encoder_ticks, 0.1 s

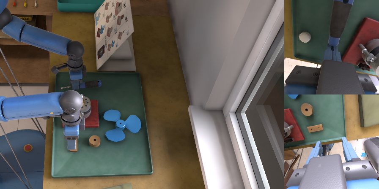R joints 4 -16 121 0 -105 -4, 331 -232 176, -1 0 -100, 1 -100 0, 56. L joints -19 -11 95 0 -83 26, 343 126 53, 0 0 -100, 12 -99 0, 5. Torso joints 828. Base. Camera 353 -1001 1399, 16 62 -77, 99 -10 13
2090,1866,3424,2048,851,2003,56,1836,1920,3125,2050,1102,2339,5,828,0,0,2048

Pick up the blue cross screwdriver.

2090,1867,3423,2048,851,2002,56,1833,1922,3215,2050,1007,2342,0,828,0,0,2048
